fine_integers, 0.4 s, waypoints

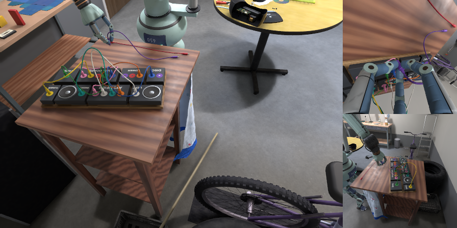R 441 -56 1006, 8 43 -90, 17 88 43, 7, tips 0 -12 144, 9 5 145, -10 5 145. Base. Camera 1146 456 1478, -60 -21 -77, -27 96 -5
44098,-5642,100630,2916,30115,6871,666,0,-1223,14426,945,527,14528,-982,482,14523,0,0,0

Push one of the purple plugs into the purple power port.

49100,399,99268,3212,29611,8374,0,0,-423,14020,-1027,-195,13244,1009,-134,13322,-16,-11,-6
